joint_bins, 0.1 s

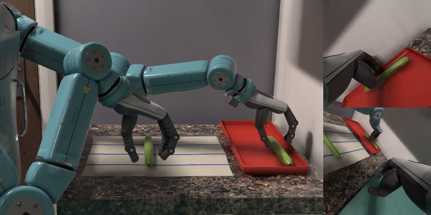R joints 37 11 -30 134 13 -113 26, 441 -96 169, 6 2 -100, 96 26 7, 41, tips 15 19 124, 21 75 125, 4 74 125. L joints 69 -3 -20 41 -1 -53 22, 762 142 114, 22 1 -98, -97 -4 -22, 35, tips 15 -22 124, 21 -72 125, 4 -72 125. Torso joints 287. Base. Camera 435 -1015 518, 3 96 -27, 100 -3 1

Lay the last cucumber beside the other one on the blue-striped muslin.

128 128 128 128 128 128 128 109 128 128 128 128 128 128 128 128 128 130 129 123 124 131 131 130 92 128 128 128 128 128 128 128 128 128 128 128 128 128
